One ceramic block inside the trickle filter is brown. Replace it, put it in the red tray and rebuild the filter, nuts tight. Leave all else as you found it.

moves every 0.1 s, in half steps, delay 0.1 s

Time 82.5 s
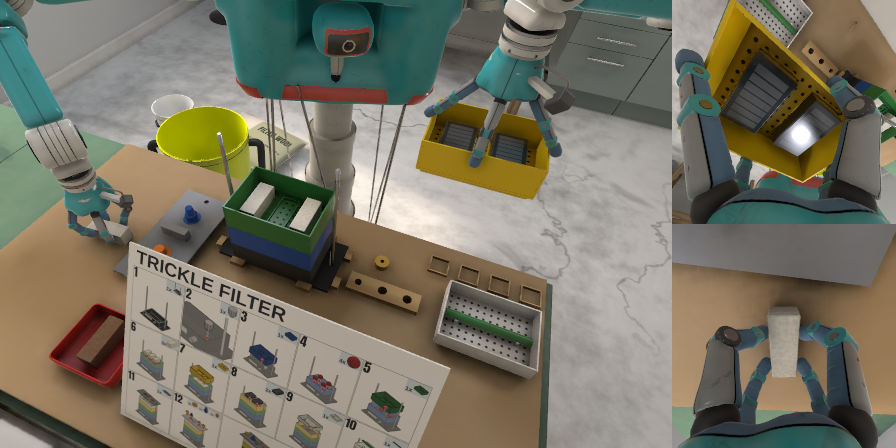C549 R390665384500600500413500451042t500472623i527500623m500528622r473500623e361567433 L560588370500600500453500412114t500563624i593500612m500436624r410500614e626546398

R499474502m500485495
R504452499500498500500
R511432498500494500500
R526422492500486500500
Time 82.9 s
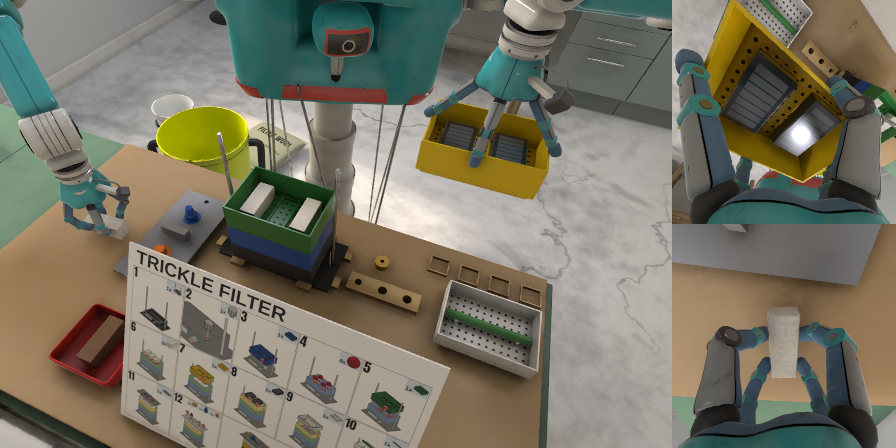C549 R391656383500600500414500450041t500473622i527500623m500527622r473500622e360562435 L560588370500600500453500412114t500563624i593500612m500436624r410500614e626546398

R549420484500476500500
R565426479500470500500
R573430475502466501500
R573432475502464501500
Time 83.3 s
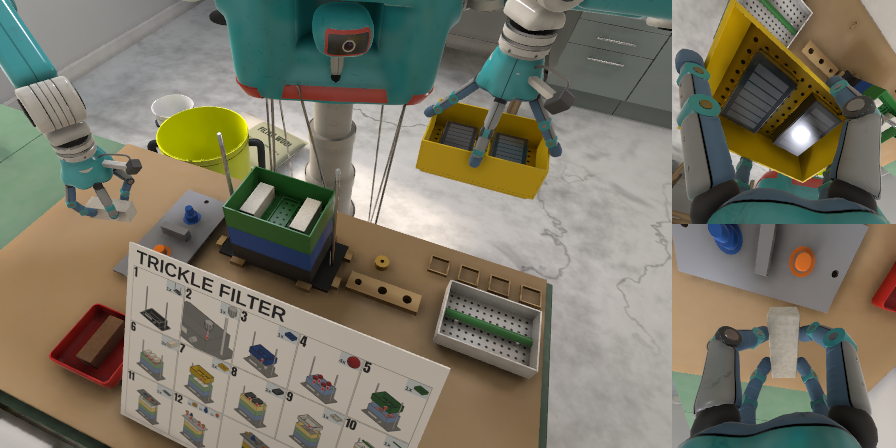C549 R404640378500600500426500433041t500473622i527500623m500527622r473500622e362559431 L560588370500600500453500412114t500563624i593500612m500436624r410500614e626546398

R573432475501464498500e519494454
R573432475501464498500e523492449
R573432475500464500500e526494446
R573432475500466500500
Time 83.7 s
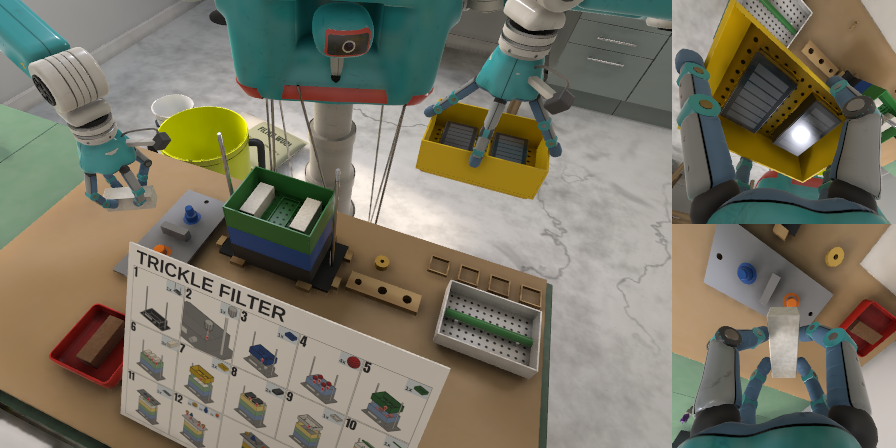C549 R418628373500600500444500417041t500473622i527500623m500527622r473500622e365558423 L560588370500600500453500412114t500563624i593500612m500436624r410500614e626546398

R573434475500464500500
R573432475500464500500
R572434477500464500500
R573440482500466500500
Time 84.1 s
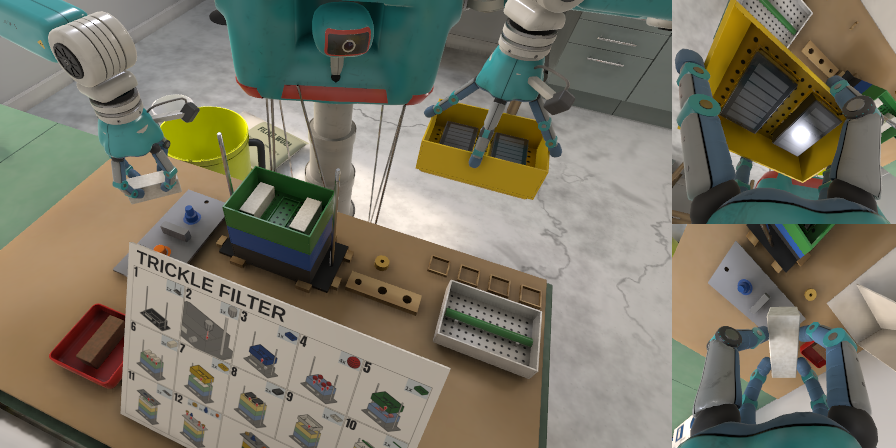C549 R435612367500600500472500404041t500473622i527500623m500527622r473500622e375556407 L560588370500600500453500412114t500563624i593500612m500436624r410500614e626546398

R575448487500466500500
R576462496499464497500
R579474505499464497500
R583488517500464500500
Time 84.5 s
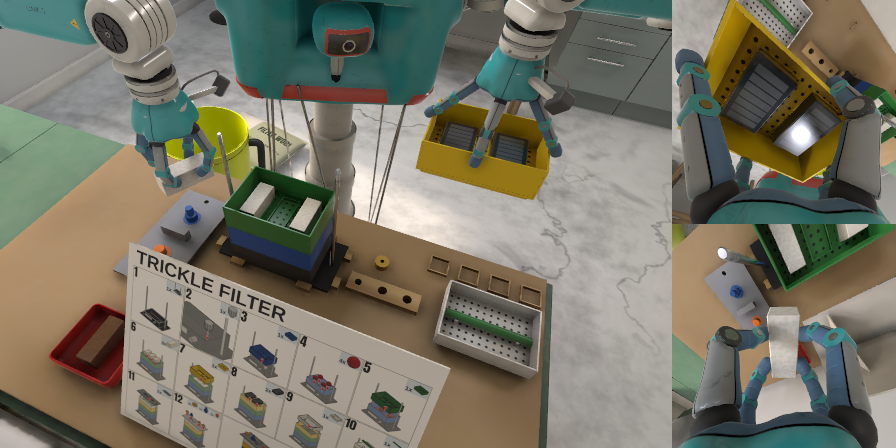C549 R452604365500600500498500400041t500473622i527500623m500527622r473500622e386555396 L560588370500600500453500412114t500563624i593500612m500436624r410500614e626546398

R584500526500466500500e558500457
R586512533500466500500
R586518538498466499500
R582532538500466500500
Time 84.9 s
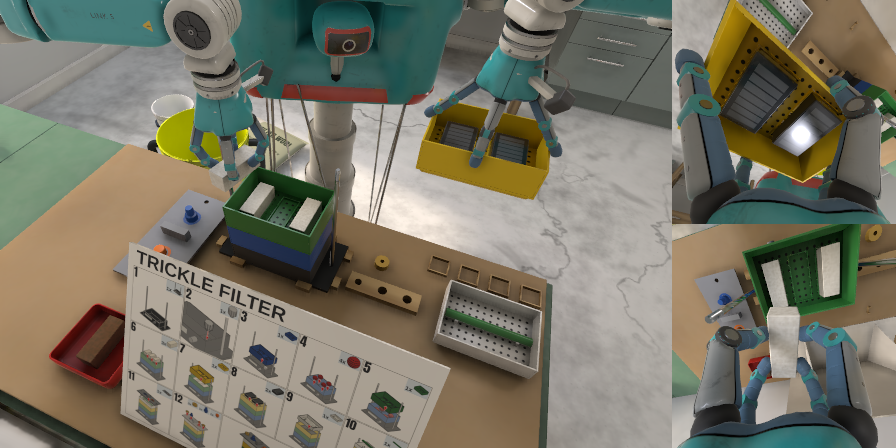C549 R471607371500600500524500403041t500473622i527500623m500527622r473500622e400557386 L560588370500600500453500412114t500563624i593500612m500436624r410500614e626546398

R572544535500470500500
R552560525500480500500
R523572513
R505568504499498497500
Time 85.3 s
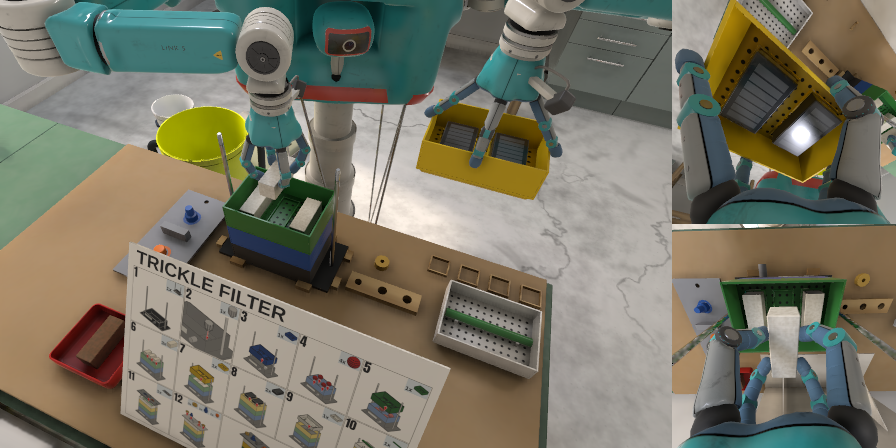C549 R482617376499600500539501408041t500473622i527500623m500527622r473500622e409562382 L560588370500600500453500412114t500563624i593500612m500436624r410500614e626546398

R499550502
R499528502500500500500
R501510503
hold
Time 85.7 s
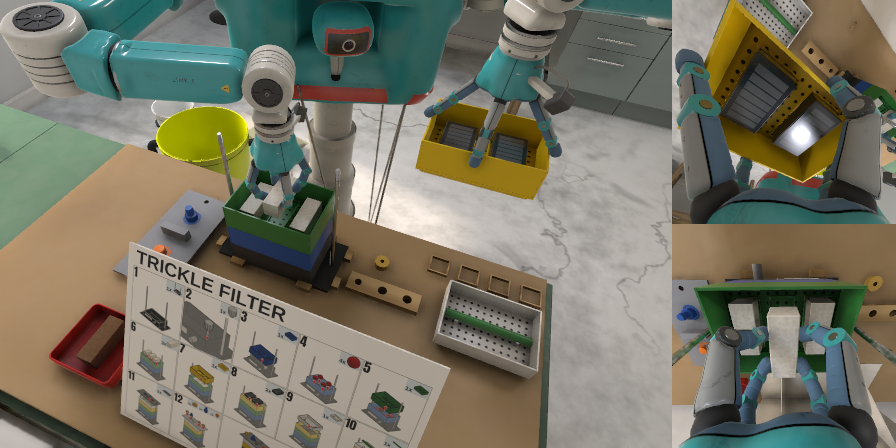C549 R482627376500600500540500408041t500473622i527500623m500527622r473500622e410569382 L560588370500600500453500412114t500563624i593500612m500436624r410500614e626546398

hold
hold
hold
R497508503
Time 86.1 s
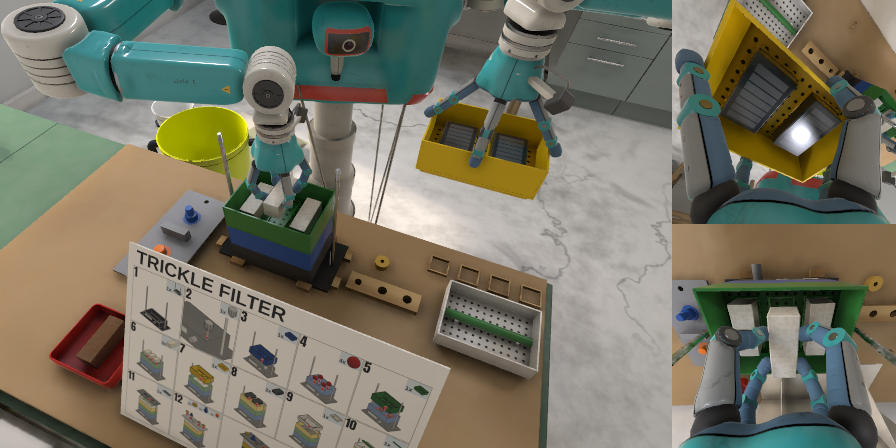C549 R482628376500600500539500408041t500473622i527500623m500527622r473500622e410570382 L560588370500600500453500412114t500563624i593500612m500436624r410500614e626546398

R494522504499498502500
R496528505
R499528502
R501524503
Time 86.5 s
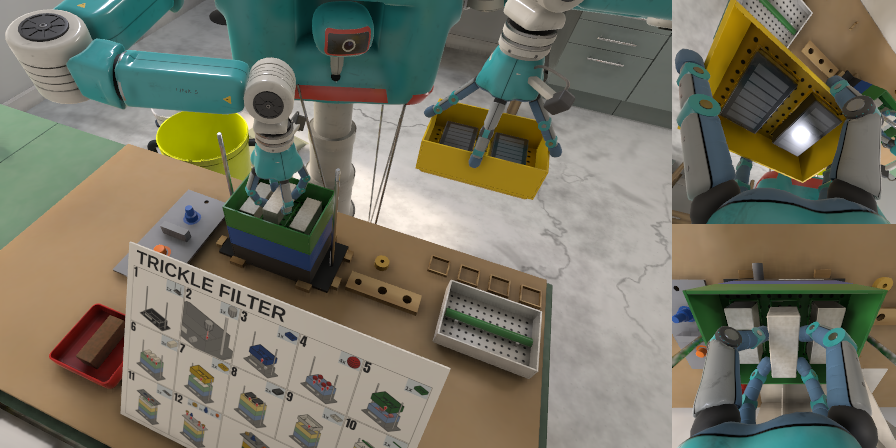C549 R481633377499600500540500409041t500473622i527500623m500527622r473500622e410573383 L560588370500600500453500412114t500563624i593500612m500436624r410500614e626546398

R499520502
R499514502
R499510502
Rt500510496i485499495m499486496
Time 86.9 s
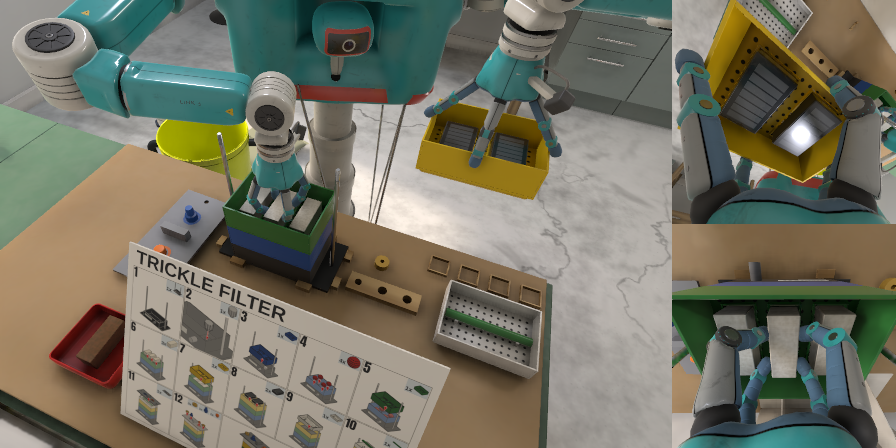C549 R481638377499600500540500408041t500473622i527500623m500527622r473500622e410575383 L560588370500600500453500412114t500563624i593500612m500436624r410500614e626546398

hold
Ri485499495m499486495r515499494
hold
Rt500508497i489499496m499489496r512499496
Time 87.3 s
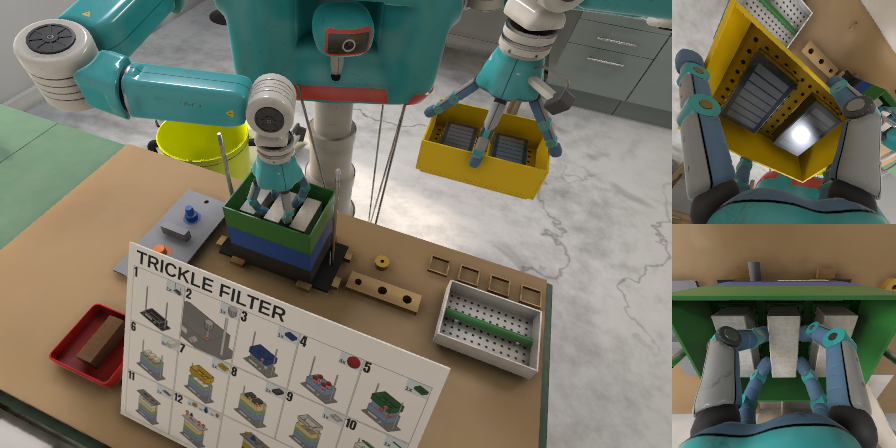C549 R481638377499600500540500409041t500473622i527500623m500527623r473500622e410575383 L560588370500600500453500412114t500563624i593500612m500436624r410500614e626546398

Rt500503499i496500499m500496499r504500499
Rt500499500i501500500m500501500r499500500
Rt500498500i502500500m500502500r498500500
Rt500497500i503500500m500503500r497500500
Rt500497500i503500500m500503500r497500500
